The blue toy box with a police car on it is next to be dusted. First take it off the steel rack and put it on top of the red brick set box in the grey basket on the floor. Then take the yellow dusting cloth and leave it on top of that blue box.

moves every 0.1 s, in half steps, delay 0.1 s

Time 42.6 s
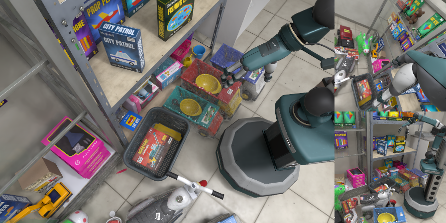C564 R554627334500600499401500487096t515488623i521606624m504606625e665604353

hold
R496504506498504501500
R485510513497510503500
R476518523493516504500
R467526532489522506500
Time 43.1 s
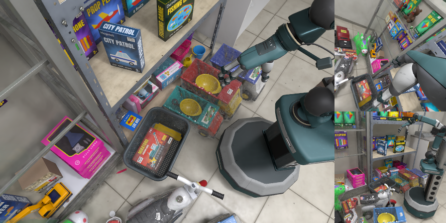C564 R551629336498600496400498494096t515488623i521606624m504606625e665604352

R459530541488528508500
R456534546486530509500
R455536549487530511500
R454536551487530511500
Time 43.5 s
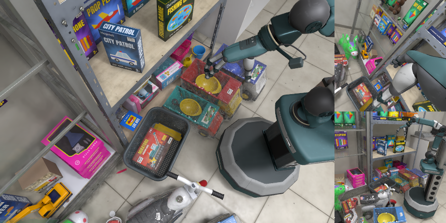C564 R541636345490599487402492516096t515488623i521606624m504606625e662604351

R453536554487530511500
R453536554485530511500
R453536556485530511500
R452538558485528511500
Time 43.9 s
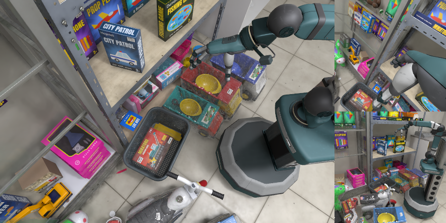C564 R530644355479596479409489539096t515488623i521606624m504606625e657603350

R453538560485528511500
R451538561483528512500
R451538563483528512500
R452540565483528512500
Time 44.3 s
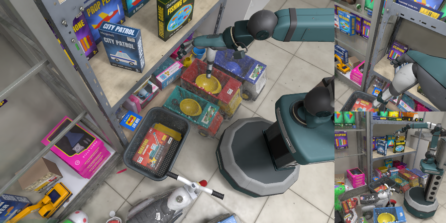C564 R519652367467590473420488559096t515488623i521606624m504606625e648603351

R453538566483528512500
R451538567483528512500
R451540569482528510500
R452538571480528511500
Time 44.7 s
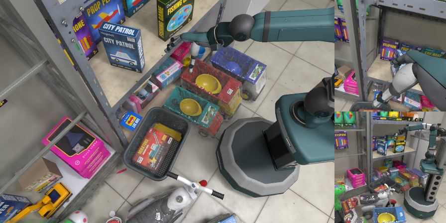C564 R508660381454583469435492576096t515488623i521606624m504606625e636604354

R450538572481528513500
R451538573481526513500
R451538575480526511500
R452536577480526511500
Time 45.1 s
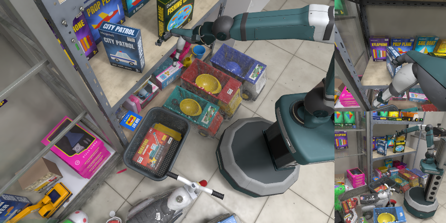C564 R496668396441574468452500588096t515488623i521606624m504606625e623607360

R453536581480526511500
R453536581479526511500
R455534580478526510500
R457532580480526509500
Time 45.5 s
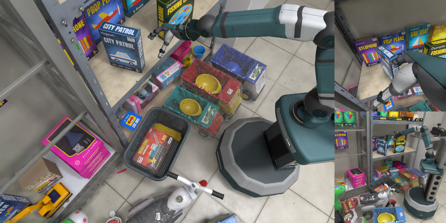C564 R486675410432566469467510594096t515488623i521606624m504606625e613612366

R462530576482524508500
R467526566484520508500
R475518553487516506500
R484512539491512503500
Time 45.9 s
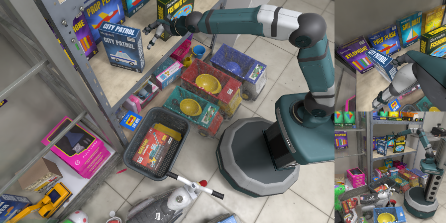C564 R478681425424558472482522596096t515488623i521606624m504606625e602621374

R491506524
hold
hold
hold
R501500502
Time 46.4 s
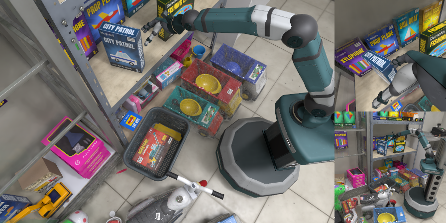C564 R476682429422557473485525596096t515488623i521606624m504606625e599624376

hold
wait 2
Ri501510496m500512498
Ri502507497m500517495
Ri502507497m500517494
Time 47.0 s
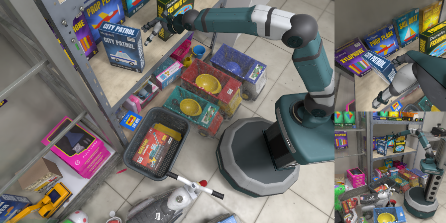C564 R476682429422557473485525596096t515488623i522611622m504617623e599624376

Ri502507496m500517492
Rm500513494
Ri501507496m500509496
Ri500507496m500506497
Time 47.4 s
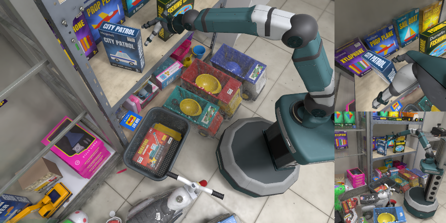C564 R476682429422557473485525596096t515488623i524615620m504634616e599624376

Ri500507496m500506497
Ri500507496m500505497
Ri501507496m500505497
Ri501506496
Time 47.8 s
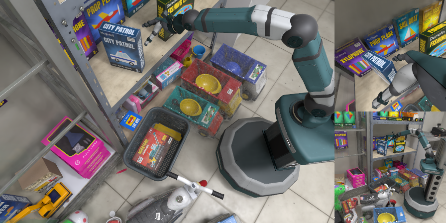C564 R476682429422557473485525596096t515488623i524622617m504641612e599624376

Ri501506495
Ri500506495
Ri500506495
Ri500506495
Ri501506495
Ri501506495
Ri501506495
